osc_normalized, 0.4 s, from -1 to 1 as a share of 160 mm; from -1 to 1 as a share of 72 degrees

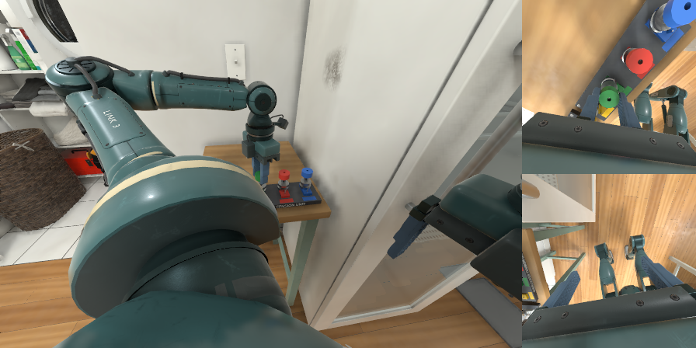R 282 56 167, 0 0 -100, 0 -100 0, 110. L 235 443 82, 0 0 -100, 9 -100 0, 32. Base. Head 65 36. Camera 66 79 380, 34 73 -59, 90 -43 0

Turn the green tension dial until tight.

[0.000, 0.000, 0.000, 0.000, 0.000, 0.000, -1.00, -0.003, 0.001, -0.001, -0.006, 0.003, -0.656, 0.57, 0.000, 0.000, 0.000, 0.000, 0.000]
